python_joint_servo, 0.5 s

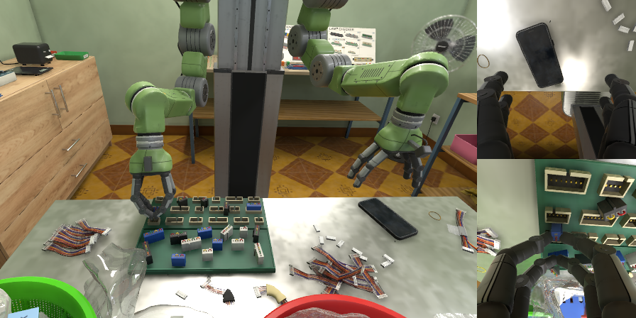R joints 13 -16 32 93 155 103 40, 509 -261 50, 40 4 -91, -11 99 0, 6, tips 19 -11 146, 18 11 146, -18 5 145, -18 -5 145. L joints 15 -22 79 50 128 137 -157, 467 302 117, 0 0 -100, 0 -100 0, 126, tips 18 74 147, 18 -74 147, -18 -74 147, -18 74 147. Torso joints 694. Base. Camera 998 -104 490, -85 6 -51, 5 100 4
right.servo_j([0.225, -0.287, 0.567, 1.615, 2.711, 1.805, 0.689])
right.gripper.move(0.006)
right.move_thumb(0.019, -0.011, 0.146)
right.move_index(0.018, 0.011, 0.146)
right.move_middle(-0.018, 0.005, 0.145)
right.move_ring(-0.018, -0.005, 0.145)
left.servo_j([0.263, -0.385, 1.380, 0.877, 2.239, 2.389, -2.736])
left.gripper.move(0.126)
left.move_thumb(0.018, 0.074, 0.147)
left.move_index(0.018, -0.074, 0.147)
left.move_middle(-0.018, -0.074, 0.147)
left.move_ring(-0.018, 0.074, 0.147)
torso.move(0.694)
base.move(0.000, 0.000, 0.000)

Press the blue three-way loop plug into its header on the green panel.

right.servo_j([0.223, -0.309, 0.643, 1.647, 2.685, 1.947, 0.526])
right.gripper.move(0.000)
right.move_thumb(0.018, 0.016, 0.130)
right.move_index(0.018, -0.026, 0.121)
right.move_middle(-0.018, -0.030, 0.119)
right.move_ring(-0.018, 0.030, 0.119)
